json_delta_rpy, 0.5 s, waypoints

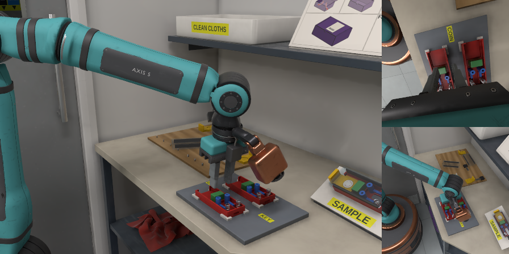R 498 -304 66, 2 16 -99, 100 -3 1, 31. Camera -48 -973 482, 54 78 -31, 82 -57 -2

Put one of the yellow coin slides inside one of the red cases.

{"arm": {"position": {"x": 177.9, "y": 109.7, "z": -1.4}, "rotation": {"roll": -7.2, "pitch": -7.0, "yaw": 1.5}, "grip": 0.18}}
